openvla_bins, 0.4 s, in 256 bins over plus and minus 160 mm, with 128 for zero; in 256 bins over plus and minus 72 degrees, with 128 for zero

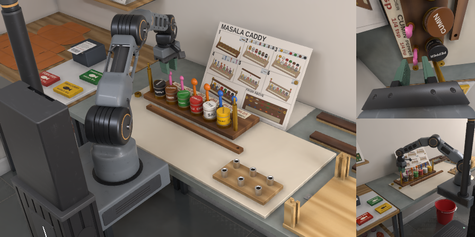R -35 -197 2063, 10 83 56, -70 45 -55, 30. Base. Camera 1096, -9 -83 -55

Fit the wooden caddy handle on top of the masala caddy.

143 150 68 128 128 128 81 128 128 128
